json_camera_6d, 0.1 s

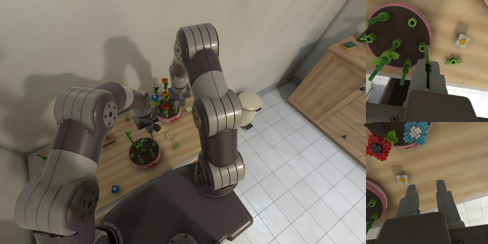R -18 -86 843, 0 52 85, 94 -30 18, 28. L -159 36 781, 0 52 86, 86 -44 26, 7. Base. Camera 885, 0 -52 -85
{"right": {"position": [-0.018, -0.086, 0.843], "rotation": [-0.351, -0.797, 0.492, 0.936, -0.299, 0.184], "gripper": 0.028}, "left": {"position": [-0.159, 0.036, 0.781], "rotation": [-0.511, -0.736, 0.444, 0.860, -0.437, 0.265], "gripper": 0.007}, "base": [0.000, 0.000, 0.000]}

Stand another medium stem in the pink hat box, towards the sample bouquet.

{"right": {"position": [-0.018, -0.086, 0.843], "rotation": [-0.351, -0.797, 0.491, 0.936, -0.299, 0.184], "gripper": 0.028}, "left": {"position": [-0.158, 0.052, 0.775], "rotation": [-0.511, -0.733, 0.449, 0.859, -0.436, 0.267], "gripper": 0.000}, "base": [0.000, 0.000, 0.000]}
